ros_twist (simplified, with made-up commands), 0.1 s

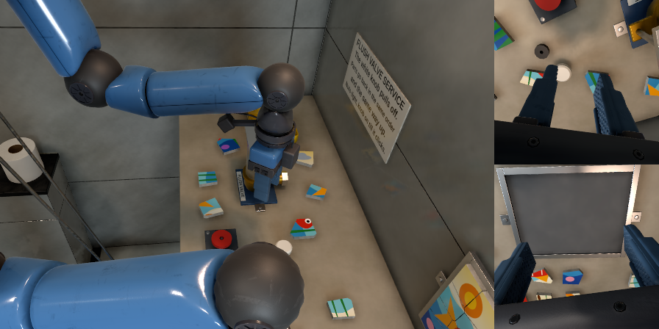R 327 -324 198, 0 0 -100, 0 100 0, 94. L 472 5 168, 0 0 -100, 69 72 0, 40. Base. Camera 253 -473 722, 25 68 -69, 96 -29 6

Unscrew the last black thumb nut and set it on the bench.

right_twist: {linear: {x: 0.000, y: 0.000, z: 0.000}, angular: {x: 0.00, y: 0.00, z: 0.00}}
right_gripper: {position: 0.094}
left_twist: {linear: {x: 0.032, y: 0.103, z: 0.092}, angular: {x: -0.02, y: -0.01, z: -0.71}}
left_gripper: {position: 0.040}
cmd_vel: {linear: {x: 0.000, y: 0.000}, angular: {z: 0.00}}
